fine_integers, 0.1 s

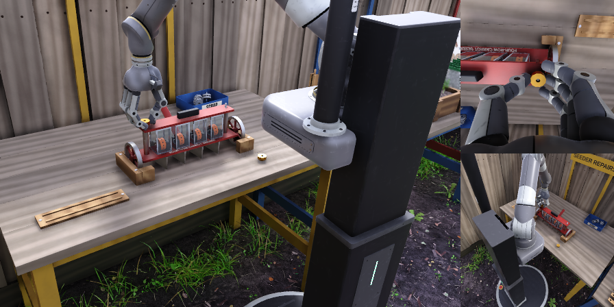R 525 336 182, 0 0 -100, -7 100 0, 25, tips 0 -24 175, 30 16 176, 0 25 179, -30 15 176. Base. Camera -633 756 719, 74 -48 -47, -52 -85 4
52528,33625,18217,-1090,31375,62,2528,0,-2369,17542,3034,1613,17636,0,2489,17888,-3034,1513,17617,0,0,0

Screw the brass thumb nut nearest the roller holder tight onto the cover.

52408,33683,18195,5862,30834,46,979,0,-1651,17312,3034,1676,17676,0,1424,17609,-3034,1572,17712,-1,2,4
